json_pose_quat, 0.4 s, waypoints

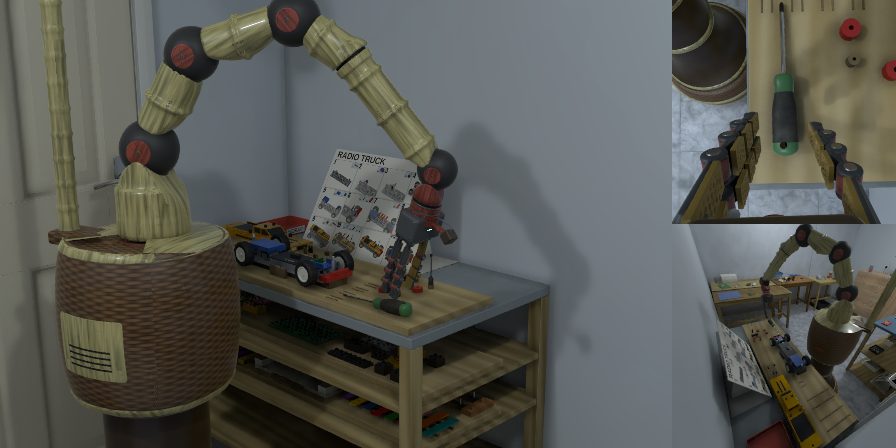R 239 -498 92, 10 33 -94, 95 -30 0, 50. Camera -1469 -1260 697, 85 46 -25, 47 -88 -1
{"arm": {"position": [0.239, -0.498, 0.092], "rotation": [0.104, -0.794, -0.583, -0.140], "gripper": 0.050}}

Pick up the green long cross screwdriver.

{"arm": {"position": [0.247, -0.479, 0.046], "rotation": [0.104, -0.797, -0.578, -0.145]}}
